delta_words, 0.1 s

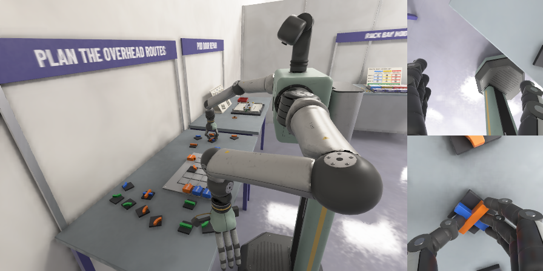R 33 703 1494, 5 100 0, 100 -5 0, 18, tips 0 -22 144, 23 21 146, 0 13 146, -23 21 146. L 31 588 441, 2 100 -5, -21 5 98, 126, tips 0 76 145, 23 -74 147, 0 -74 147, -23 -74 147. Base. Camera 1550, -2 41 91, 100 6 0

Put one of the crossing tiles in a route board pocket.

R right 1 up 2 tipaway 0 close 15t500521491i500488496m500488495r500487496 L right 0
